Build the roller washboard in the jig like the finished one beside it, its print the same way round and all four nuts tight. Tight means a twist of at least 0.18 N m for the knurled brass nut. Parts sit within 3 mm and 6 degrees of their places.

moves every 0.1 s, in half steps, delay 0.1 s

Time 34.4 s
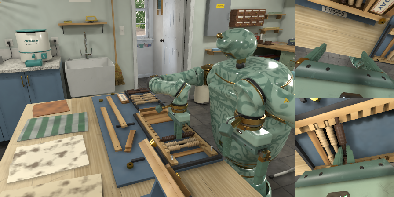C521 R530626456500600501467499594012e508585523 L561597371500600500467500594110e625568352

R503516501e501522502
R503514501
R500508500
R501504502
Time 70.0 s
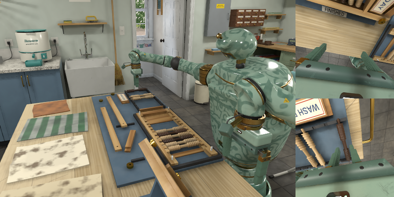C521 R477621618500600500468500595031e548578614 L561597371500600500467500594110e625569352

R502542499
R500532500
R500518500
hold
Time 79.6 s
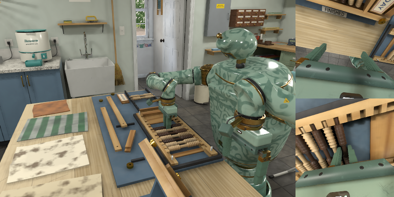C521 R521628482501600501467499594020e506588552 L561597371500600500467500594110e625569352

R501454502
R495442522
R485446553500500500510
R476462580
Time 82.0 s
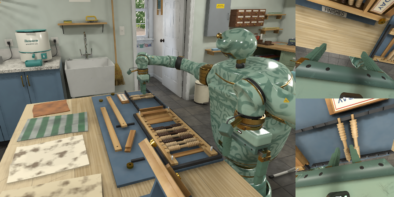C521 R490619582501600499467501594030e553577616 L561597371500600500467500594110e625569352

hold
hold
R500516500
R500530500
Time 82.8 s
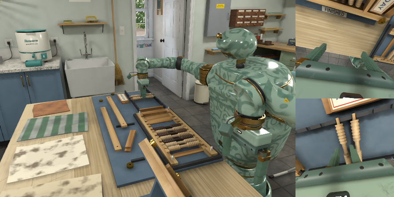C521 R490627582500600500467500594030e553578616 L561597371500600500467500594110e625569352

hold
R501504502
hold
R500498500500500500470
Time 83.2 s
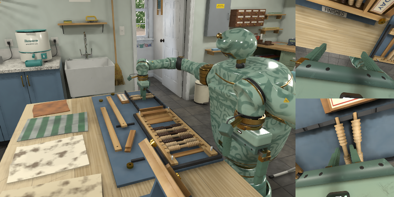C521 R490629582500600500467500594030e554578616 L561597371500600500467500594110e625569352

R500498500
hold
hold
R500482500
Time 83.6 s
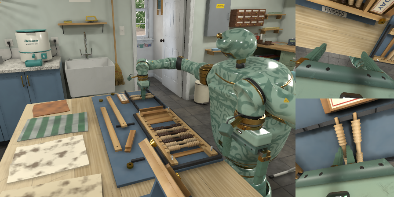C521 R490629582500600500467500594012e554578616 L561597371500600500467500594110e625569352

R500454500
R507440481
R518444449
R525460422
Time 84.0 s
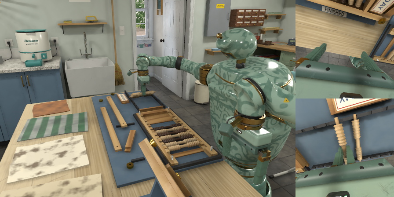C521 R492616575499600500467499594012e551577615 L561597371500600500467500594110e625569352

R529482407
R532496399
R534500398
R533500396e444496466
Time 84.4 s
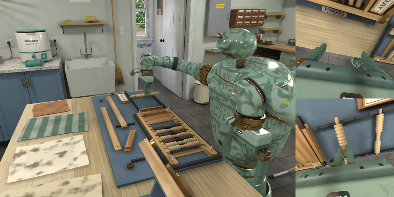C521 R499615553500600501467499594012e542578610 L561597371500600500467500594110e625569352

R533500396
R534500398
R534500398
R533500396
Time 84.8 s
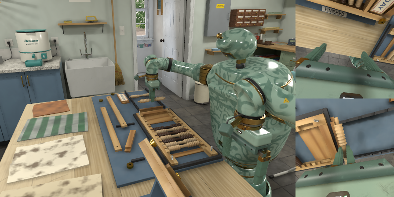C521 R506615531500600501467499594012e528577599 L561597371500600500467500594110e625569352

R533500396
R532500399
R532500399
R534500398
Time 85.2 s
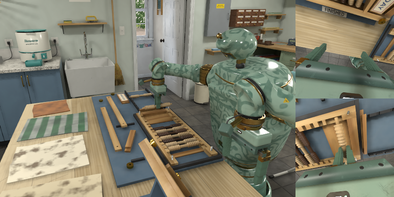C521 R513615508500600502467498594012e514578581 L561597371500600500467500594110e625569352

R532500399
R528506409
R522514430
R514526456
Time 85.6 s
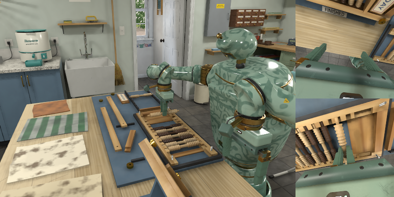C521 R519617492500600502467498594012e507580561 L561597371500600500467500594110e625569352

R508536479
R504532494
R502516499
hold
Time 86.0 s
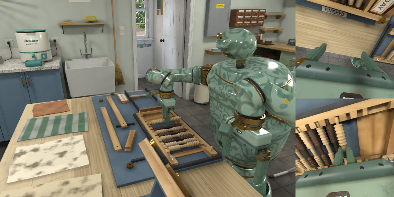C521 R520623489500600501467499594012e506584558 L561597371500600500467500594110e625569352

hold
hold
hold
R497504499
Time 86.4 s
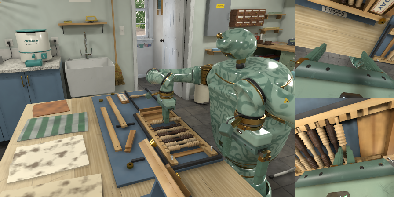C521 R520623489500600501467499594012e506584558 L561597371500600500467500594110e625569352

R495510498
R497512499
R500512500
R501514502
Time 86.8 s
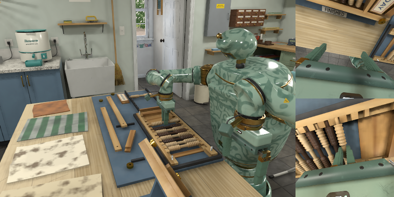C521 R519626489500600501467499594012e506585558 L561597371500600500467500594110e625569352

R503516501
R503514501
R500510500
R500504500
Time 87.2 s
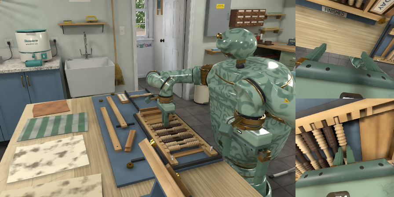C521 R519629489500600501467499594012e507587559 L561597371500600500467500594110e625569352

hold
hold
R500500500498500501510
R500500500498500501509
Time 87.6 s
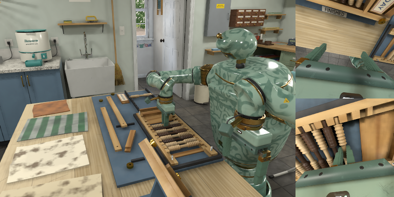C521 R519629489500600501467499594021e507587559 L561597371500600500467500594110e625569352

hold
hold
R503482501
R501452502
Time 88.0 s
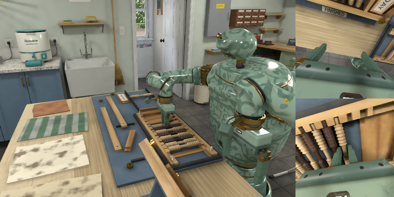C521 R519626489500600500467500594021e507587559 L561597371500600500467500594110e625569352

R494438520
R485444553
R477462582499500498510
R471484598
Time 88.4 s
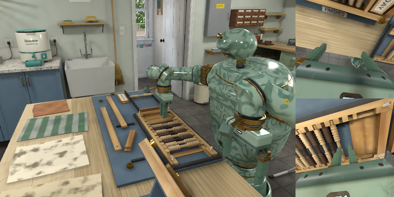C521 R516616499500600500467500594022e509579570 L561597371500600500467500594110e625569352

R470496600502500499500
R469500603
R470500605
R470500605
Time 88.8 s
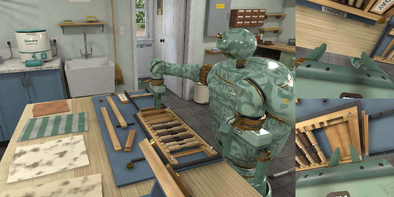C521 R508616522501600500467500594031e521578591 L561597371500600500467500594110e625569352

R467500604
R467500604
R470500605
R468500606
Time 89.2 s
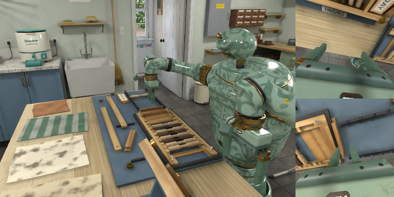C521 R501616544501600499467501594031e536577606 L561597371500600500467500594110e625569352

R467500604
R469500603
R469498603
R468500606503502501500
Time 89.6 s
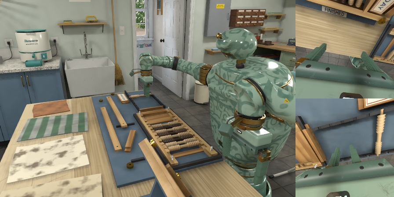C521 R494616567501600499467501594031e547577613 L561597371500600500467500594110e625569352

R467500604
R469500599
R476506580
R484518554
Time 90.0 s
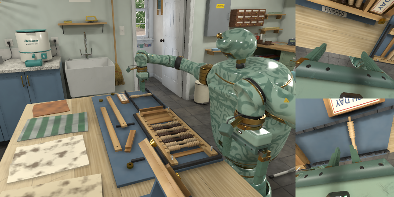C521 R488616587501600499468501595031e553577616 L561597371500600500467500594110e625569352

R489520529
R496510511
hold
hold
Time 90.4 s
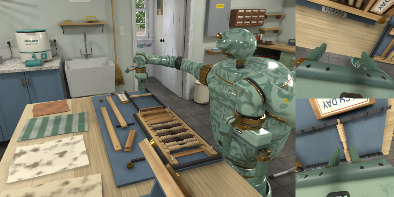C521 R486619591500600500467500595031e553577616 L561597371500600500467500594110e625569352

hold
hold
R502520499
R504538500
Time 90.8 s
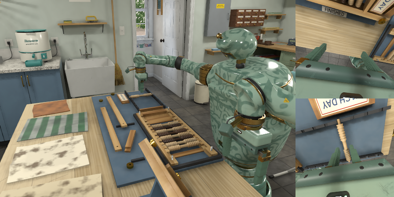C521 R486621591500600500468500595031e553578616 L561597371500600500467500594110e625569352

R503540501
R503534501
R502518499
hold
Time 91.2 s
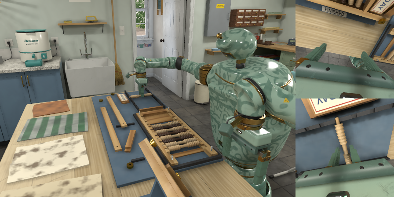C521 R487628591500600500468500595031e554578616 L561597371500600500467500594110e625569352

R500500500
R500500500500500500470
hold
hold
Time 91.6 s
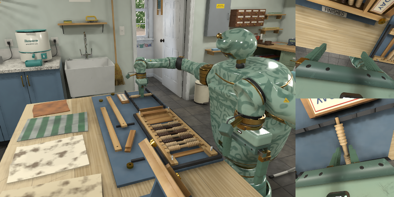C521 R487628591500600500468500595012e554578616 L561597371500600500467500594110e625569352

R502498499
R502492499
R502468499
R503444492
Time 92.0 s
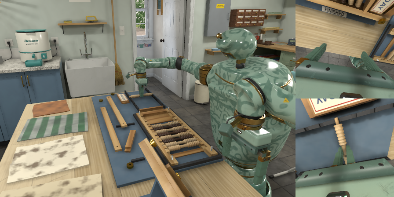C521 R487623591500600500468500595012e554578616 L561597371500600500467500594110e625569352

R513442461
R523458427
R529478407500498500500
R530492400
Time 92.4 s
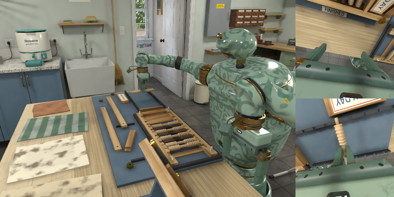C521 R491616577500600500467500594012e551577615 L561597371500600500467500594110e625569352

R533498396
R533500396
R533500396e450496473
R534502393
